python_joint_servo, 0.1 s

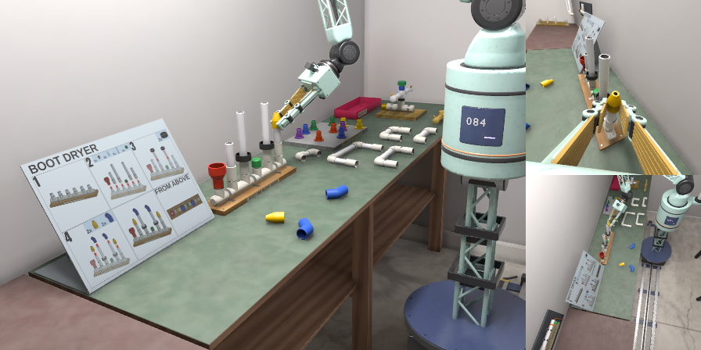R joints 88 57 137 -51 -61 -14, 278 -632 189, 69 -40 -60, -50 -86 0, 29. Torso joints 345. Base. Camera 1804 311 650, -78 -53 -34, -54 84 -6
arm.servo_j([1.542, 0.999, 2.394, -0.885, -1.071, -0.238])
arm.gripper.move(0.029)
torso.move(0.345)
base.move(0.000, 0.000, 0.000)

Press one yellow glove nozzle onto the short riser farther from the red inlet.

arm.gripper.move(0.054)
